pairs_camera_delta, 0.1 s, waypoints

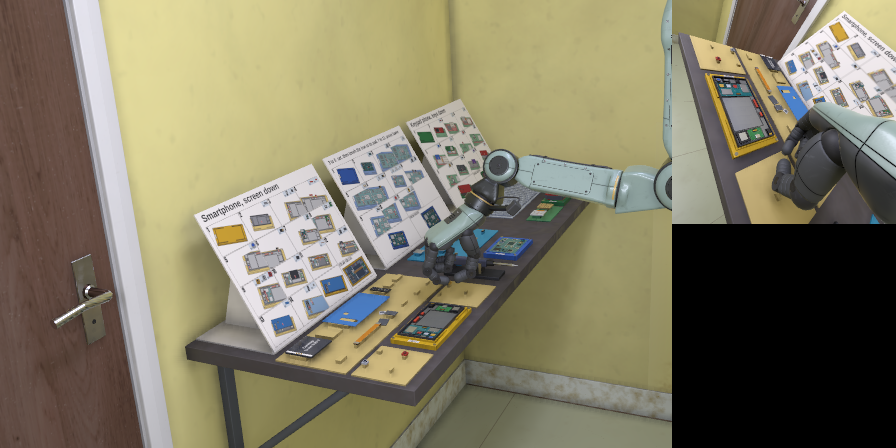R 240 125 1628, 9 95 29, -99 11 -8, 0, tips 22 42 128, 24 70 131, 8 53 90, -13 48 80. Base. Camera 649, -9 -95 -29

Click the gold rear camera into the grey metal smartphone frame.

position x=+0 y=-6 z=+20 rotation rx=-1.2 ry=-12.4 rz=-3.9 grip=+1 thumb thumb_x=+0 thumb_y=+0 thumb_z=+0 index index_x=+0 index_y=+0 index_z=+1 middle middle_x=+0 middle_y=+0 middle_z=+0 ring ring_x=+0 ring_y=+0 ring_z=+0 | base forward=+0 left=+0 turn_left=+0.0
